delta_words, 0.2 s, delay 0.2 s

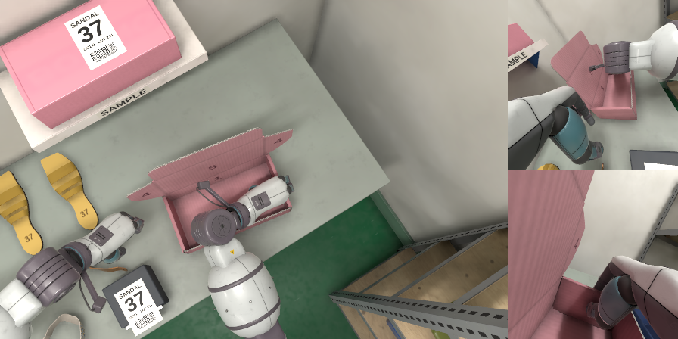R 70 1178 244, 31 89 34, 86 -41 29, 0, tips 22 44 151, 25 68 154, 9 56 79. L -292 1080 93, 0 100 0, -54 0 -84, 23, tips 21 -28 153, 22 -88 155, 9 -54 93. Base. Camera 1245, 0 97 24, 100 0 0

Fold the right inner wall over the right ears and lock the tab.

R right 1 down 2 near 2 tipaway 0 open 1t503528488i506468484m500499501 L down 2 tipaway 0 close 1t500500500i500500500m500500500 B500500500
